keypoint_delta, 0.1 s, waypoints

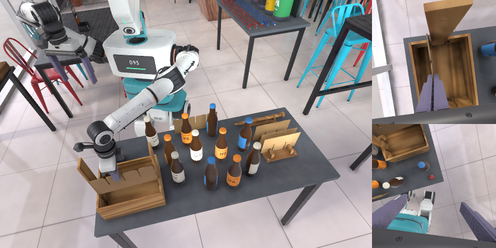R -481 483 741, 0 100 0, -98 0 22, 128. L -327 730 419, -11 99 -2, -23 -1 97, 2. Base. Camera 936, -5 73 68, 100 7 0

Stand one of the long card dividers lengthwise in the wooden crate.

R500500500 L498505500500500494498500503 B500500500
